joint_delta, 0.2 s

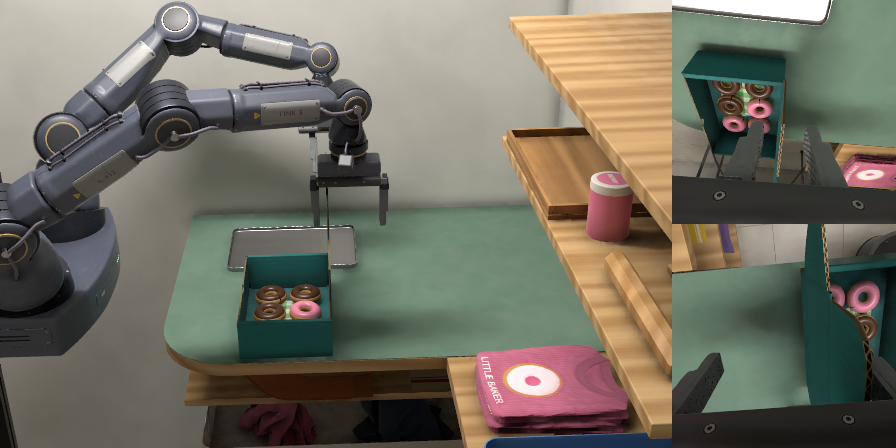R joints -16 63 1 37 -20 86 -71, 645 -70 257, 0 0 -100, -100 0 0, 110. L joints 19 48 28 60 -16 75 -85, 605 204 247, 0 -43 -90, 100 1 0, 35. Torso joints 576. Base. Camera 605 -1617 1000, 1 90 -44, 100 -2 -2

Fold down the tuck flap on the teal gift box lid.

R497462498591495442517500 L500500500501500499500500 B500500500
